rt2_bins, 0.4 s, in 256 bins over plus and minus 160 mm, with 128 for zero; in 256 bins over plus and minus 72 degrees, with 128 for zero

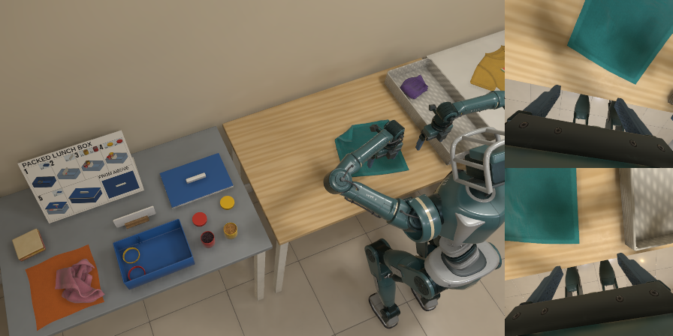R 351 -67 998, 1 0 -100, 1 -100 0, 100. L 351 164 999, 0 0 -100, 1 -100 0, 100. Base. Camera -412 1029 2601, 49 -19 -85, -38 -93 -1

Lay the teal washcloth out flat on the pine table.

0 130 140 99 128 128 122 92 147 147 99 129 128 119 91 128 128 128
